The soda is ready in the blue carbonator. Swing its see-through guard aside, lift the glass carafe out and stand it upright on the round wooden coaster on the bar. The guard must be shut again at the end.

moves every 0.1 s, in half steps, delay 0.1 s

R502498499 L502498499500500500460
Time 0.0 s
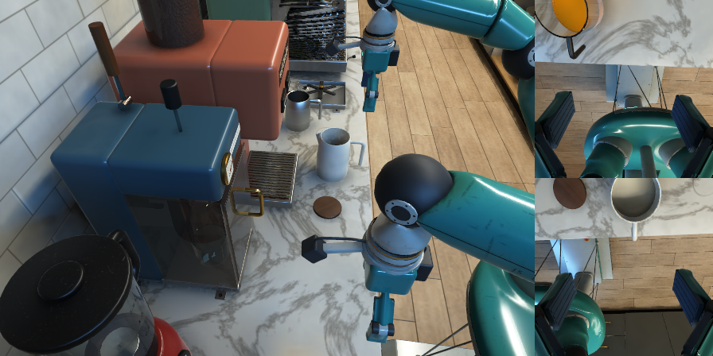C545 R553622437500600500515500599096e617583409 L531627314500600500515500599096e592578276

L493502516500502506460
L480508542502506516460
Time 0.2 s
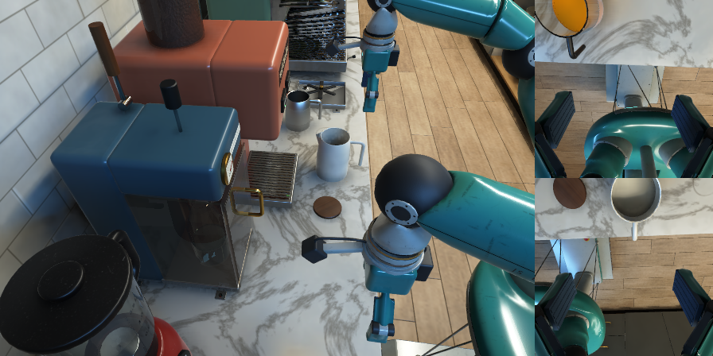C545 R553622436500600500515500599096e617583409 L531627314499600500515500599096e592578276

L468512568505508524500
L461516582507510529460
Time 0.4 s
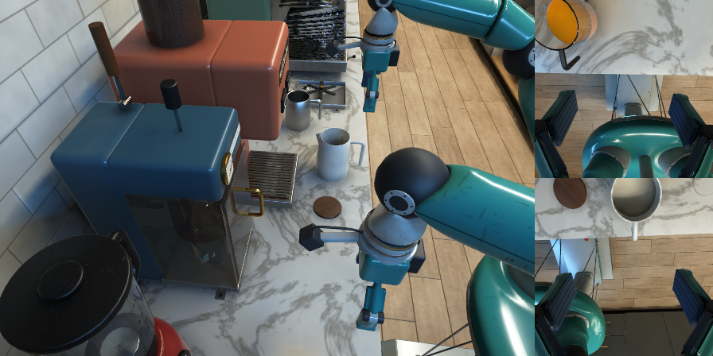C545 R553622436500600500515500599096e617583409 L528629320492600501518500598087e592578278

L457518588508512531460
L458518591509512533469
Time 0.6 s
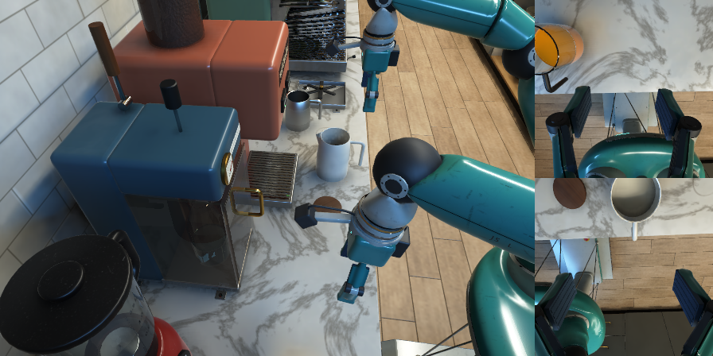C545 R553622437500600500515500599096e617583409 L524631329481598504522500598060e591579282

L457518594509512535500
L457518594511512534500
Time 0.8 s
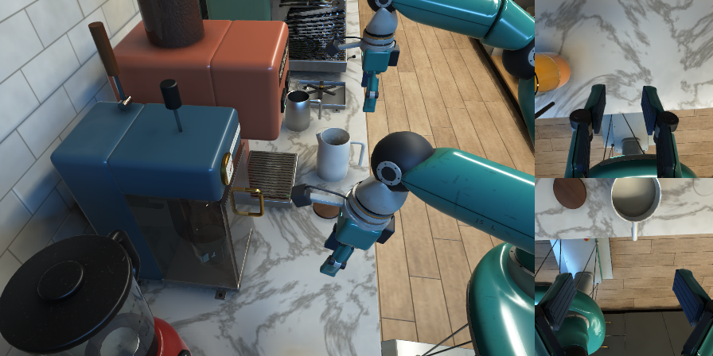C545 R553622436500600500515500599096e617583409 L519633339470595508526500596037e591580286

L456518592511512534500
L456518590513512534500
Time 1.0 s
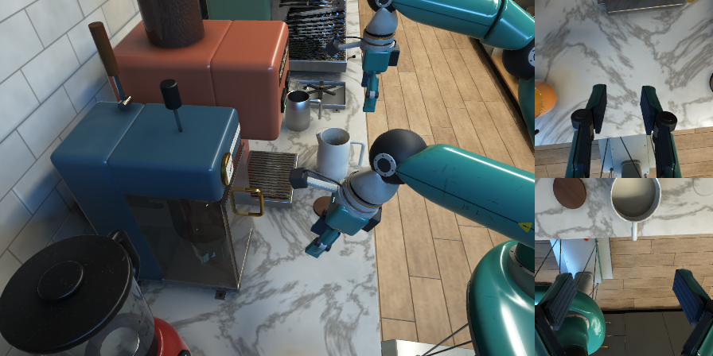C545 R553622437500600500515500599096e617583409 L514635350459590513531500595037e590582291

L456518592512512532500
L454518591512510532500
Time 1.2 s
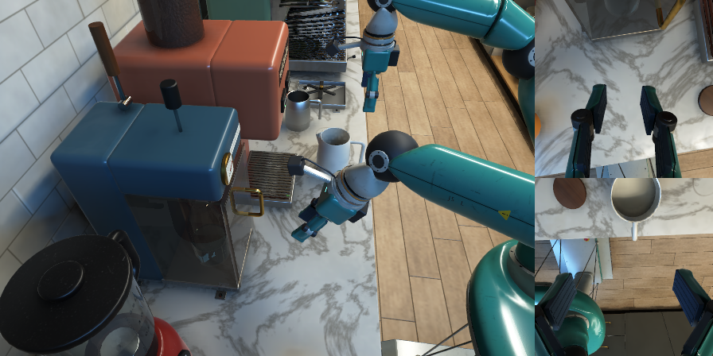C545 R553622436500600500515500599096e617583409 L509638359449584519535500594037e588584295

L450518582513510527500
L446520566510508520500
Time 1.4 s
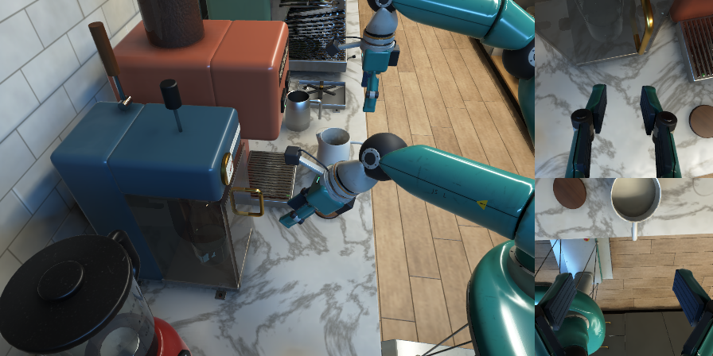C545 R553622437500600500515500599096e617583409 L504640369441577524538501592037e586587301

L445520547507504512500
L450520532
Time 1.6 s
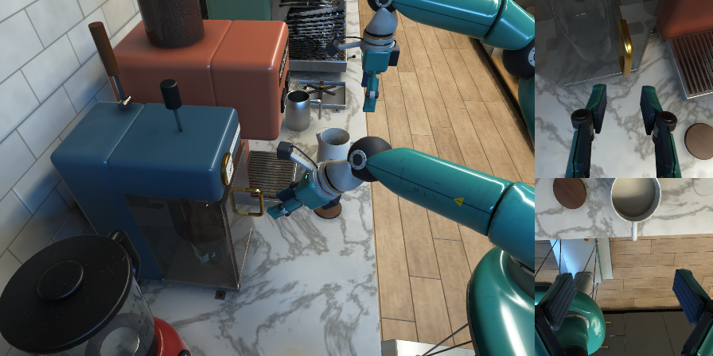C545 R553622437500600500515500599096e617583409 L498643376438573527540500591037e583592306

L460514520
L470508512
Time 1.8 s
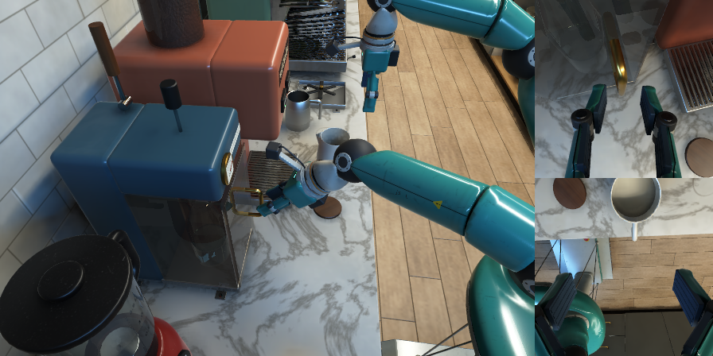C545 R553622437500600500515500599096e617583409 L493645379437572528541500591037e580597310

R502496499 L483504506
L494500502
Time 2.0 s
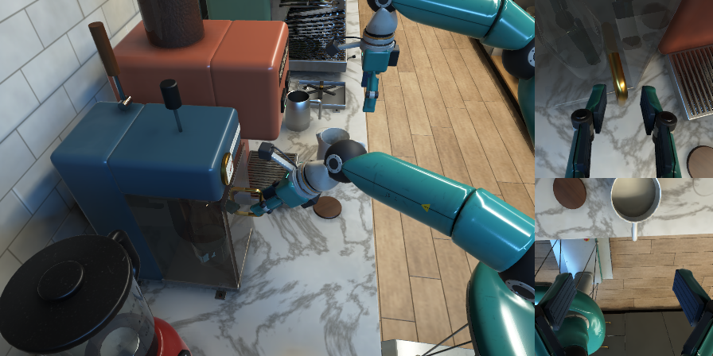C545 R553622437500600500515500599096e617583409 L490646380437572528541500591037e578601312

hold
L500496500500500500464
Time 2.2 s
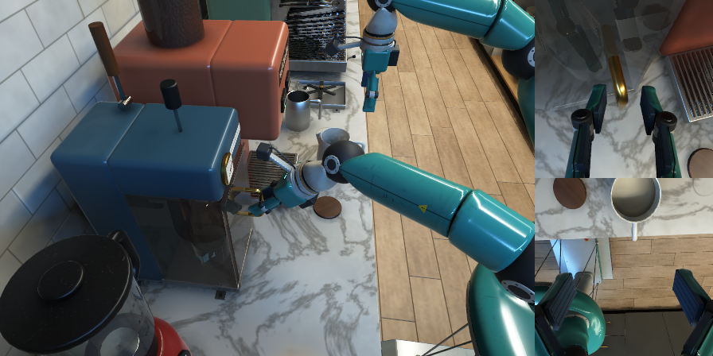C545 R553622437500600500515500599096e617583409 L489646380437572528541500591037e577603313

hold
L502498499
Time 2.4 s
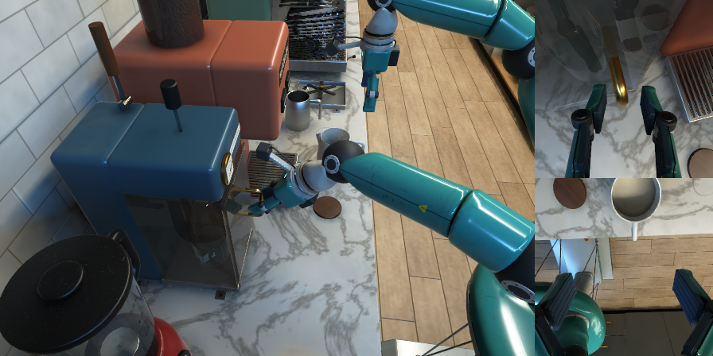C545 R553622436500600500515500599096e617583409 L489646380437572528541500591036e577603313

hold
hold
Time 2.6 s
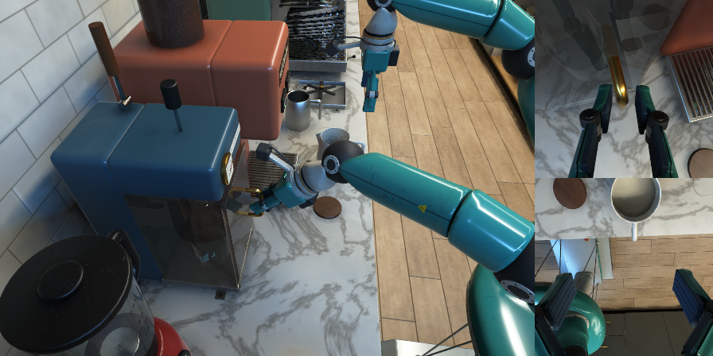C545 R553622437500600500515500599096e617583409 L489647380437572528541500591019e577603313

hold
hold
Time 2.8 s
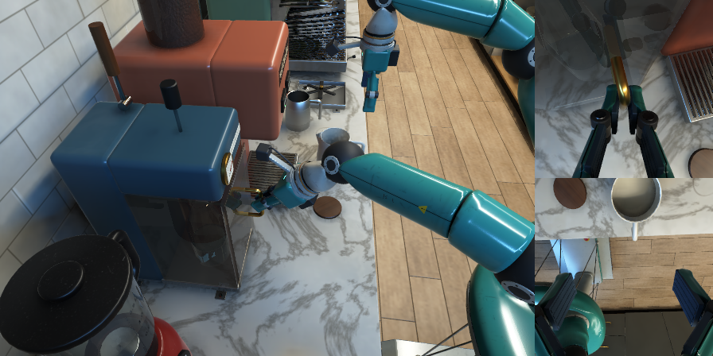C545 R553622436500600500515500599096e617583409 L489646380437572528540500591009e577603313

hold
R483502479502500510478 L516496496500508500500
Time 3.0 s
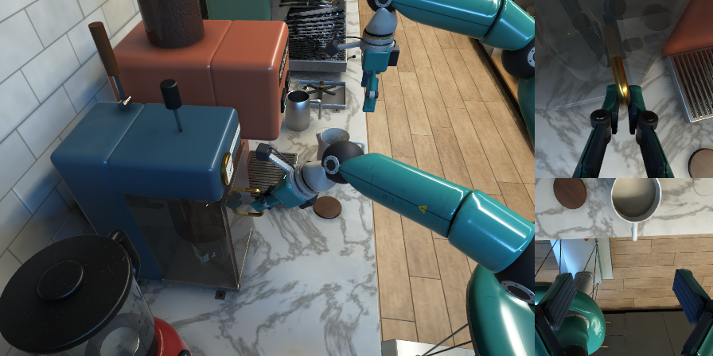C545 R553622436500600500515500599096e617583409 L489646380437572528540500591009e577603313

R464508456504500522500 L530496488500516500500
R453510439505502530500 L544496476500524500500
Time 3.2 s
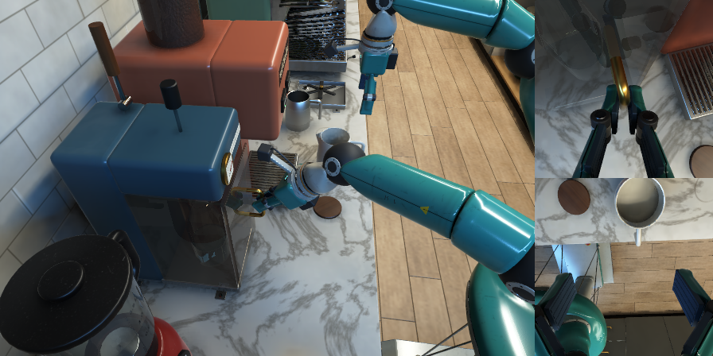C545 R550623434495600501515500599095e618582409 L490646379438572531544500590009e578601311

R447512430505502535500 L552496467500528500500
R442514428505502535500 L551496459500530500500
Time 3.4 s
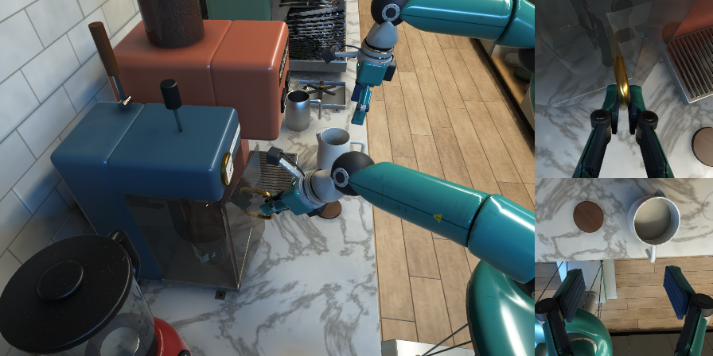C545 R544624427484599503516500599075e621579406 L496646376441572537553500585009e579596306

R440514429505502535500 L547496454500532500500
R440512427506502536500 L543496449497532499500
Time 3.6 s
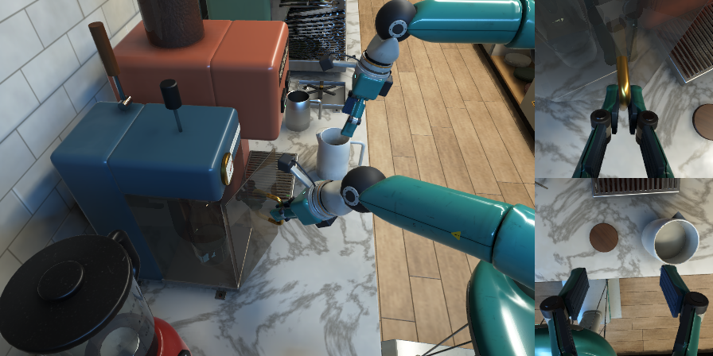C545 R538626419472596505517500599074e624577404 L501646372446571545563499577009e582590298

R440512427506500538500 L537496445497532499500
R440512427506500538500 L529498442497534499500
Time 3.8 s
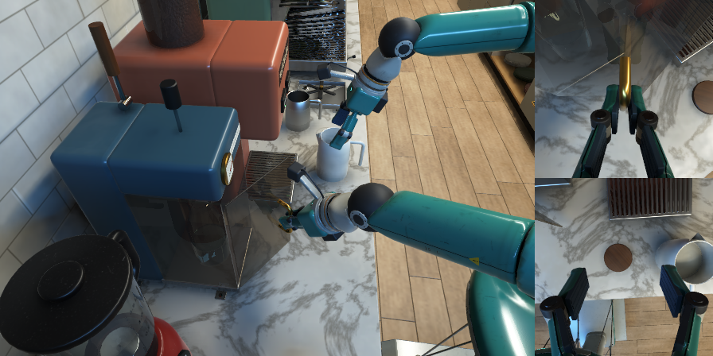C545 R531628411459591508518500598074e626575402 L505646366452572551572500569009e584586291

R440512427506502536500 L523498437498534501500
R440512427506502536500 L516498436498532501500
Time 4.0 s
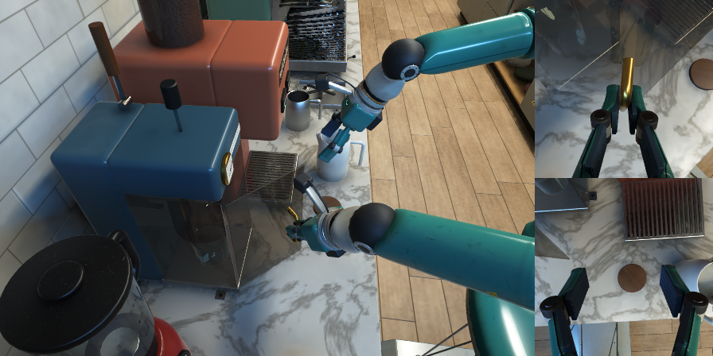C545 R524630403448585510518500598074e627575400 L508646360460572557581499559009e585584284

R440514427506502536500 L509498434500532500500
R445512429507500534500 L501496435500532500500
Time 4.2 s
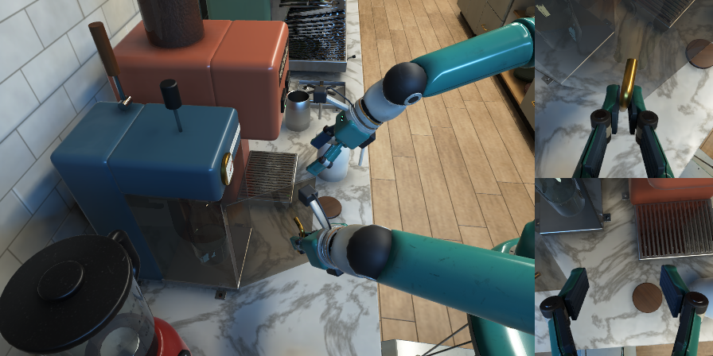C545 R517632395437577513519500598074e625575398 L509646352467572561588499548009e585583279

R449510434506500532500 L496496439498532501500
R452508437505500530500 L492496445498528501500
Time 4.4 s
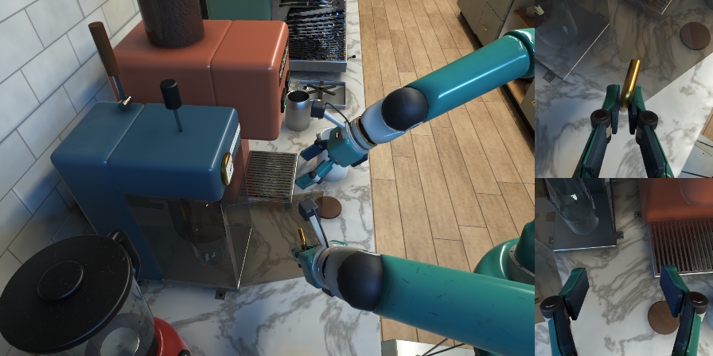C545 R511633388429568515520499598074e622575396 L509646345475572565593499536009e584584274

R453508439505500530500 L490496452499524503500
R450510438506500532500 L489496461501518502500
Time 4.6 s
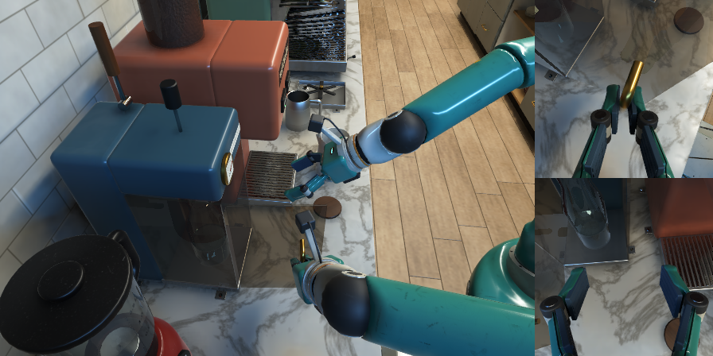C545 R506635382422560516520499598074e618576393 L508646340482572567597499526009e582586271

R443510436506500532500 L491496471500514500500
R428508446505500528500 L496496484
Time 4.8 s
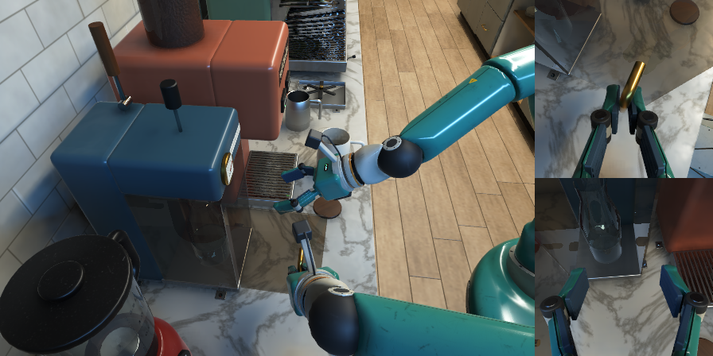C545 R500636375415550518520499598074e612577390 L506646336487572569598500519009e580588270

R417506463503502525500
R418506487
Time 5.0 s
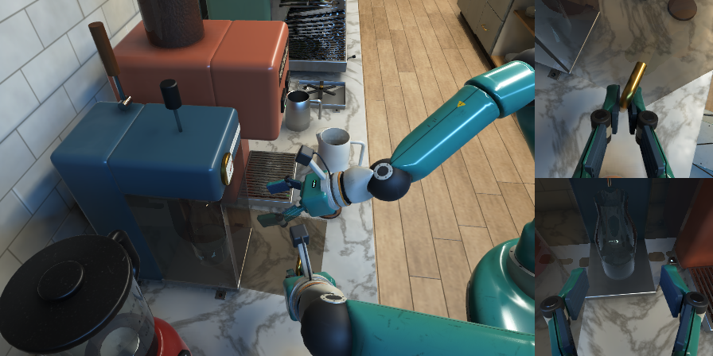C545 R491638369411542519520500598074e605581385 L506646335488572569599500517009e578589270

R427502505502500506500
R441500514
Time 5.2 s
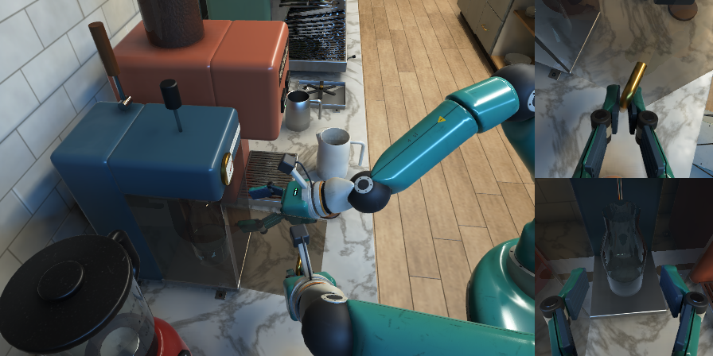C545 R482639368410539519521500598074e598586382 L506646335488572569598500517009e579589270

R456498513
R476496509
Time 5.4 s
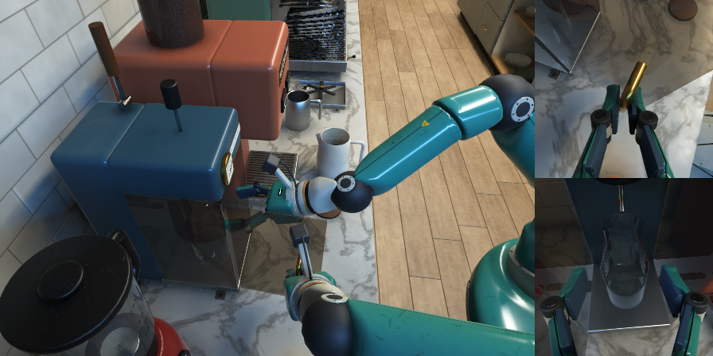C545 R476639370410538519521500598074e593590381 L506646335488572569598500518009e579589270

hold
hold
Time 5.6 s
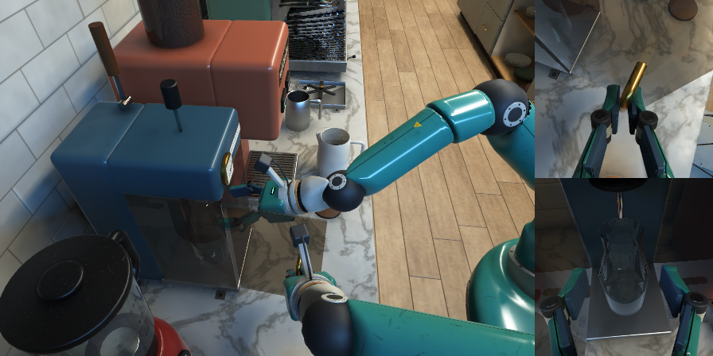C545 R474639370410538519521500598074e591592381 L506646335488572569598500517009e579589270

R502496499
R498496501
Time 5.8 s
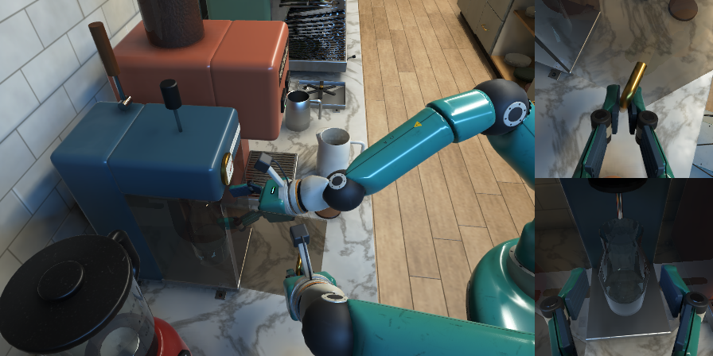C545 R474639370409538519521500598074e591592381 L506646335488572569598500518009e579589270

R482496505
R464496507
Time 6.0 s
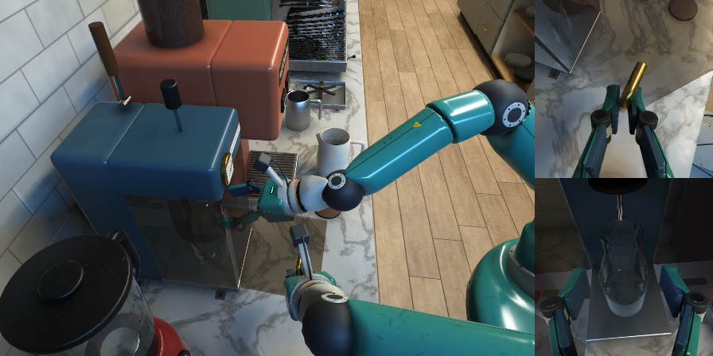C545 R473639371409538519521500598074e591592381 L506646335488572569598500518009e579589270

R452498510
R450496511
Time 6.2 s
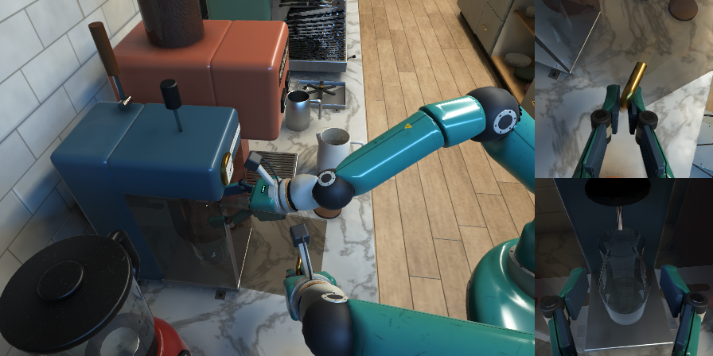C545 R468639372409538519521500598074e588595380 L506646335488572569598500518009e579589270

R457496510
R464494507
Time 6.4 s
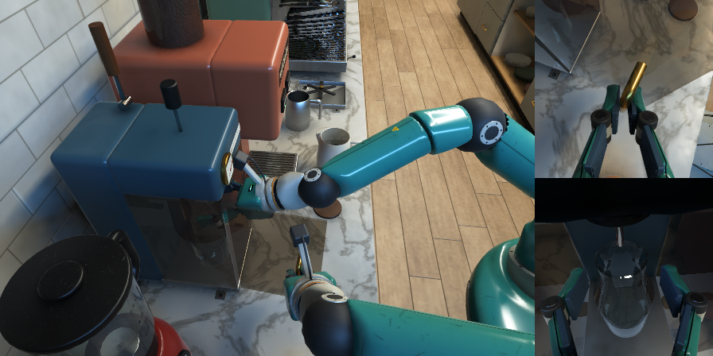C545 R463639373410538519521500598074e584599379 L506646335488572569598500518009e579589270

R474494506
R482496505
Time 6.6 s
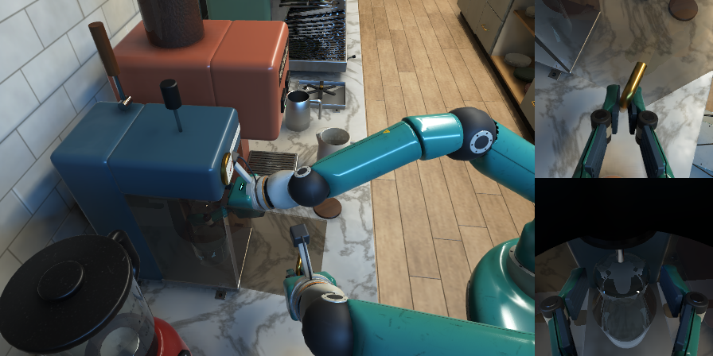C545 R459639374410538519521500598074e581603378 L506646335488572569598500518009e579589270

R492496501
hold
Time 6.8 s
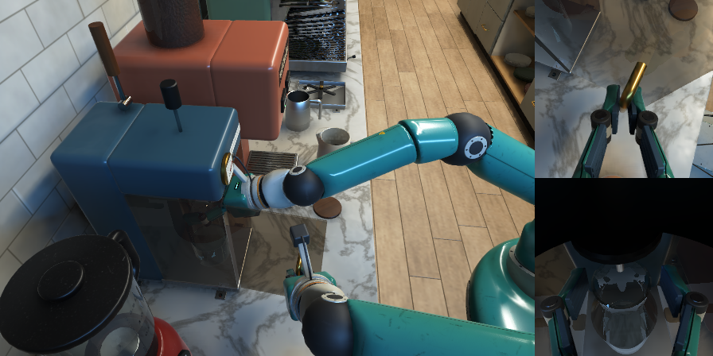C545 R457640374410538519521500598074e580606377 L506646335488572569598500518009e579589270

R502494499
R502494499501500502464
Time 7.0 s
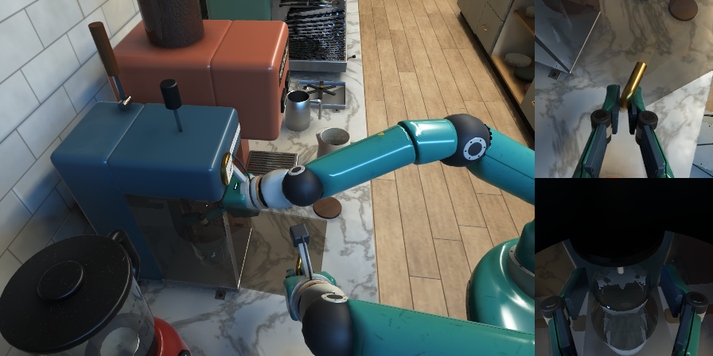C545 R457639374409538519521500598074e579606377 L506646335488572569598500518009e579589270

hold
hold
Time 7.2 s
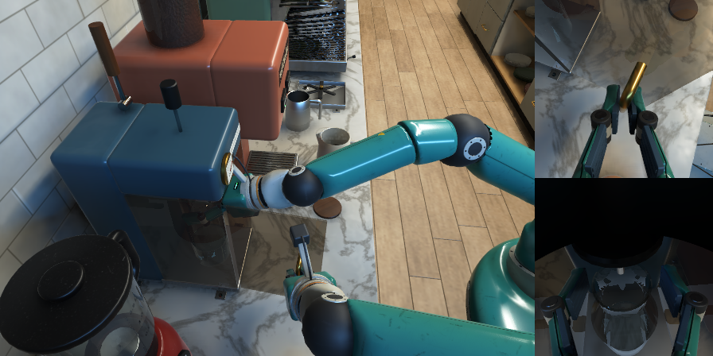C545 R457639374409537519521500598071e579606377 L506646335488572569598500518009e579589270

hold
hold
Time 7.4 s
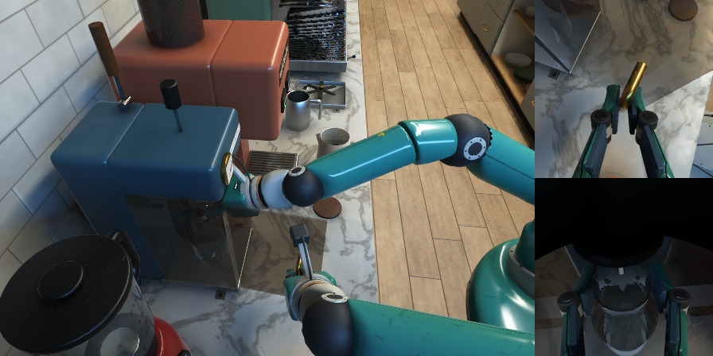C545 R457639374409537519521500598050e579606377 L506646335488572569598500518009e579589270

hold
hold
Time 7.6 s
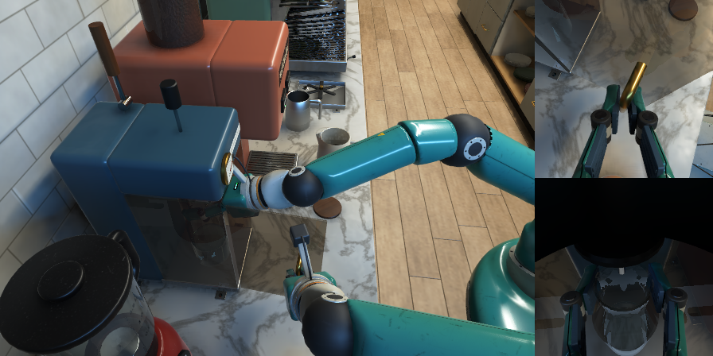C545 R457639374409537519521499598050e579606377 L506646335488572569598500518009e579589270

R503488501
R503482501
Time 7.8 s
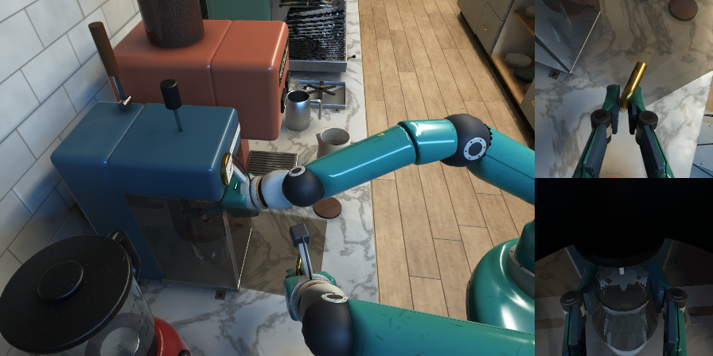C545 R457639374409537519521499598050e579606377 L506646335488572569598500518009e579589270

R502480499
hold
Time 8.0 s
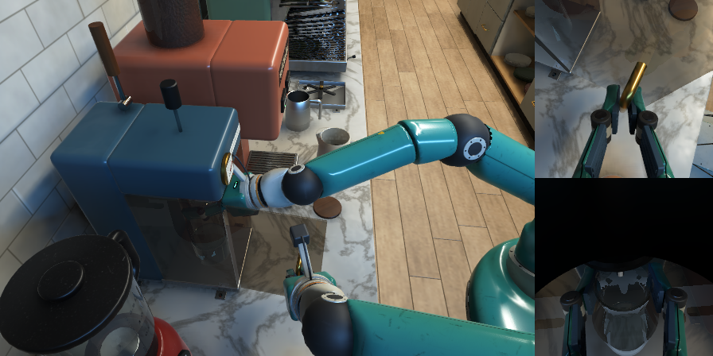C545 R457638374409538520521500598050e579606377 L506646335488572569598500518009e579589269

hold
R504490500
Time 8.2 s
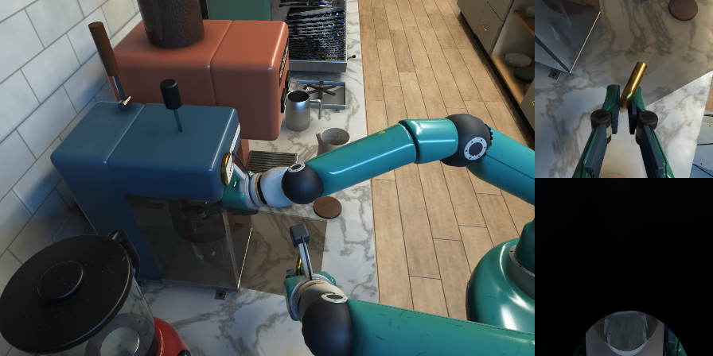C545 R457638374409537520521500598050e579606377 L506646335488572569598500518009e579589270

R504490500 L503496497500500500500
hold
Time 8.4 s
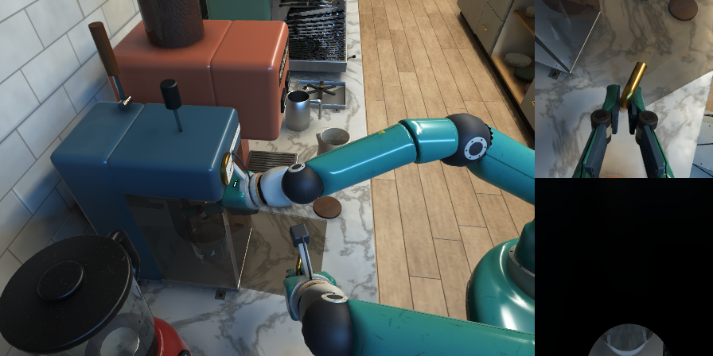C545 R457637374409537520521500598050e580606377 L506646335488572569598500518009e579589269

hold
hold
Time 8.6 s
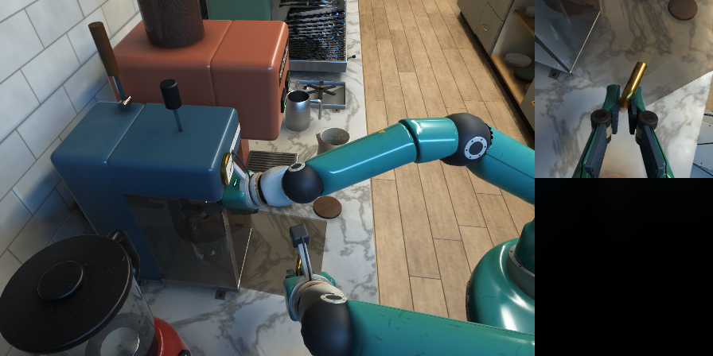C545 R457637374409537519521500598050e580606377 L506646335488572569599500517009e579589269

hold
R504490499
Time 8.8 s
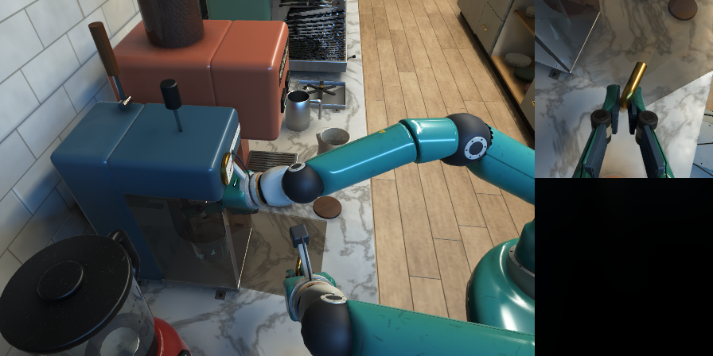C545 R457637374409537519521500598050e580606377 L506646335488572569599500517009e579589269

R506488498
hold
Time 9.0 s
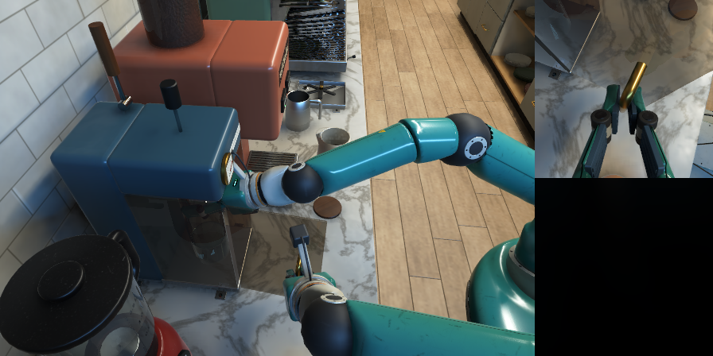C545 R457637374409537519521500598050e580606377 L506646335488572569599500517009e579589269

hold
hold
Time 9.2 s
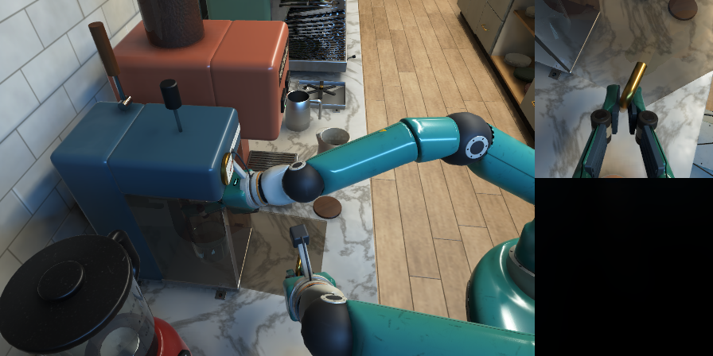C545 R457637374409537519521500598050e580605377 L506646335488572569599500517009e579589269

R524492495
R546492491
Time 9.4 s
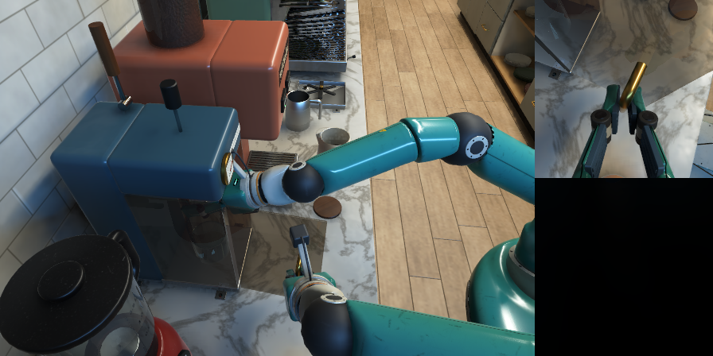C545 R457637374409537520521500598050e580605377 L506646335488572569599500517009e579589269

R568492487
R582492485
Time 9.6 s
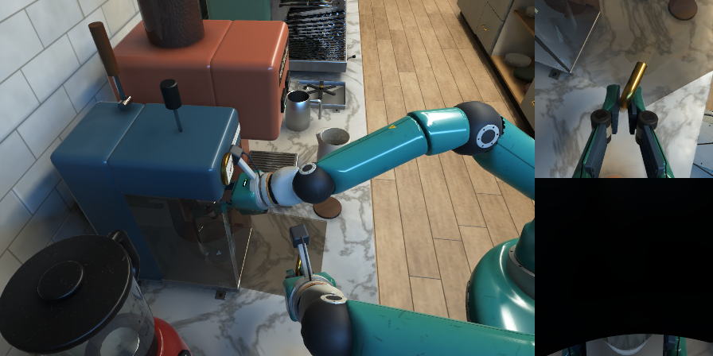C545 R463636373409537520521500598050e583601378 L506646335488572569599500517009e579589269

R591490486499502498500
R597488490499504498500
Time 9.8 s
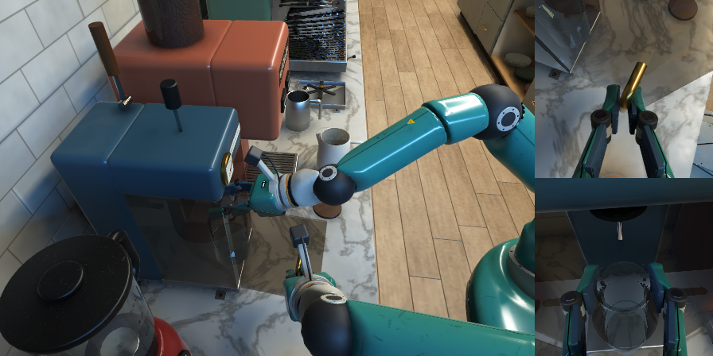C545 R472636371409537519521500598050e589594380 L506646335488572569599500517009e579589269

R600486491500506500500
R600486498500508500500
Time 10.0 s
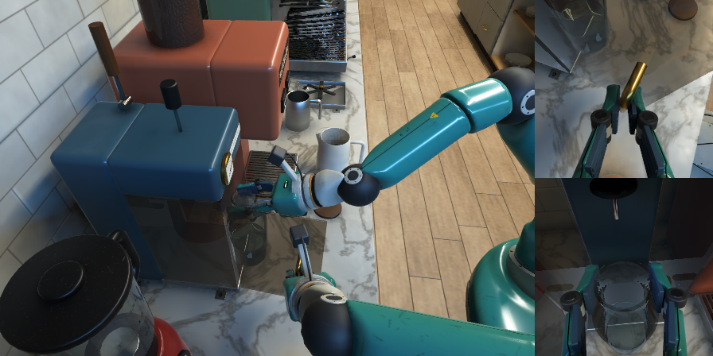C545 R483635370410537521522500597050e596587382 L506646335488572569599500517009e579589269

R597486512500510500500
R593488530500514500500
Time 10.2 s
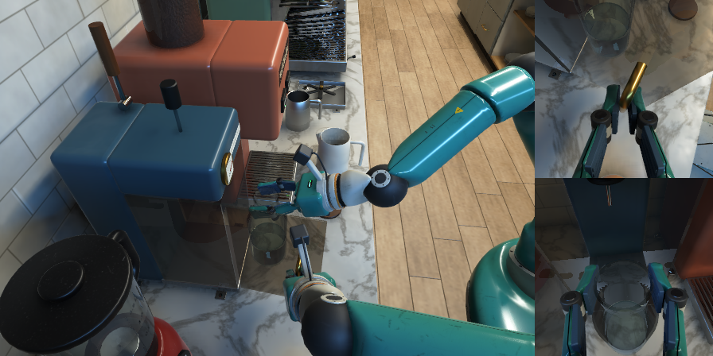C545 R493634370410537523525500597050e603582383 L506646335488572569599500517009e579589269

R582490552499520498500
R570492569499524498500
